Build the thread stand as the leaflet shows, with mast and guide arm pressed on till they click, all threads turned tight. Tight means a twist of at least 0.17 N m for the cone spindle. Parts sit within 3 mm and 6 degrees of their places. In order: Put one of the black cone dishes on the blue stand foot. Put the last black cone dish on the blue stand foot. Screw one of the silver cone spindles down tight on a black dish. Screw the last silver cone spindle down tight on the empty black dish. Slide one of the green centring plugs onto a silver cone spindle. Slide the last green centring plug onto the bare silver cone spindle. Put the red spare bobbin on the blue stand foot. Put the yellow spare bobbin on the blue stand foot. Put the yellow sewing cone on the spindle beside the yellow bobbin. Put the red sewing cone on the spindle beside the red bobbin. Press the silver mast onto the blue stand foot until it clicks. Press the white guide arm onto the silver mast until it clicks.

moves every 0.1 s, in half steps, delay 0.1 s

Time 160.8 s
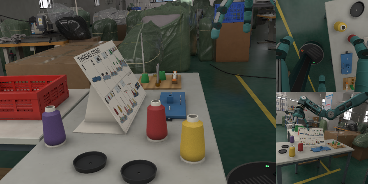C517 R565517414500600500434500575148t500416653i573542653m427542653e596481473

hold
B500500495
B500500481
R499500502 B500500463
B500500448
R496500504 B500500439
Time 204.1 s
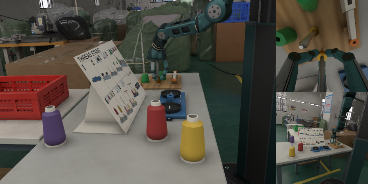C517 R519586584500600500552500415018t500483652i515509652m485509652e580508533

hold
hold
R502492483500494500500
R503484462500488500500
R505480431500478500500
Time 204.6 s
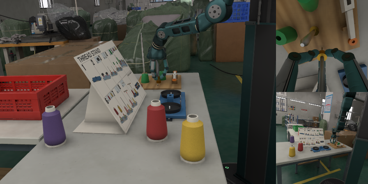C517 R519585583500600500554500416018t500483652i515509652m485509652e581509532

R508480408501470498500
R507482396499466497500
R507484392498464499500
R507486392498462499500
R507490392498462499500
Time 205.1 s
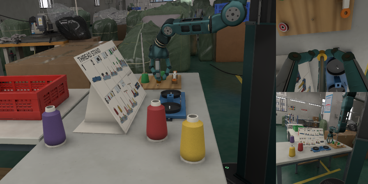C517 R521580558501600501575500434018t500483652i515509652m485509652e594511522

R506492389498462499500
R506496389498464499500
R504498388498464499500
R504502388498464499500
R503506390497464501500
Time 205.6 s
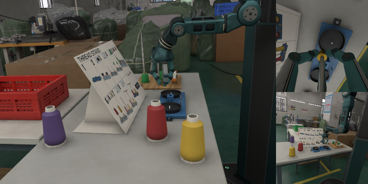C517 R523579528502600502593499464018t500483652i515509652m485509652e604512519

R503512390498464499500
R503522394496464498500
R501528404496468498500
R501530431498478499500
R500530460498488499500
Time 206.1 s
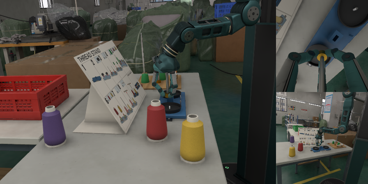C517 R524583500502600502600498496018t500483652i515509652m485509652e601512520

R500520482497494501500
hold
hold
hold
R499504502
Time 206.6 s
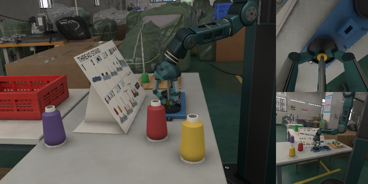C517 R524587494502600501600498503018t500483652i515509652m485509652e599512519

R501510503501500498500
R501514503
R501514503
R502512501
hold
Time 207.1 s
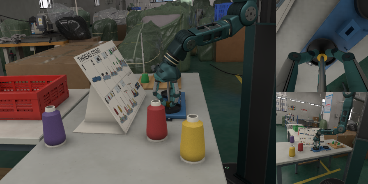C517 R524589494502600501600498503018t500483652i515509652m485509652e599512519

hold
R502504501
R502496501
R500490500
R500486500
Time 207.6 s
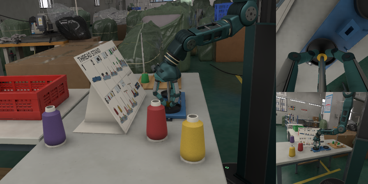C517 R524589494503600501600497503018t500483652i515509652m485509652e599512519

R502488501
hold
hold
R498500499
hold
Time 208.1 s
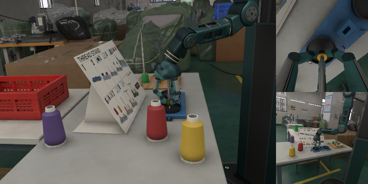C517 R525587495503600502600497503018t500483652i515509652m485509652e600512519

R501502498501500503500
R501506498502500505500
R502508496502500505500
R502508496500500504500
R501510498501500503500
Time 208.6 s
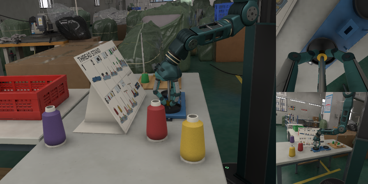C517 R525588494500600503600500503018t500483652i515509652m485509652e600512519

R501510498501500503500
R499512497
R500514500
hold
hold
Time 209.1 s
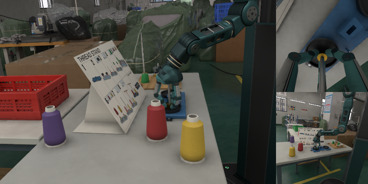C517 R525591494498600503600502503018t500483652i515509652m485509651e600512519

R499506497
hold
Ri480488487m517490490
R498504499496500498500
R497502501496506496500
R498502499496536496500
